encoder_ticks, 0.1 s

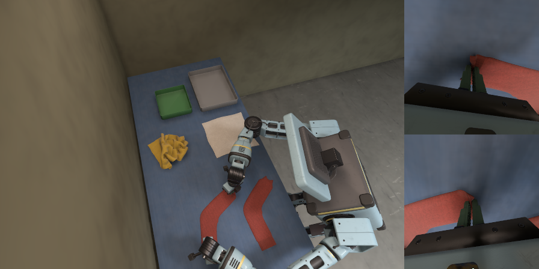R joints 120 19 -87 94 -96 88 -56, 524 -31 814, 5 5 -100, -75 -66 -7, 6. L joints 116 37 -79 69 85 -91 39, 641 285 814, 1 -6 -100, 15 -99 6, 6. Torso joints 302. Base. Camera 621 495 2179, 5 -55 -83, -100 -2 -4
3408,2259,1055,3113,954,3053,1407,6,3371,2471,1147,2829,3017,1007,2497,6,302,0,0,2048

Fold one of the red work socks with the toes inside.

3403,2253,1055,3099,947,3041,1399,4,3365,2464,1149,2824,3019,1013,2498,3,302,0,0,2048
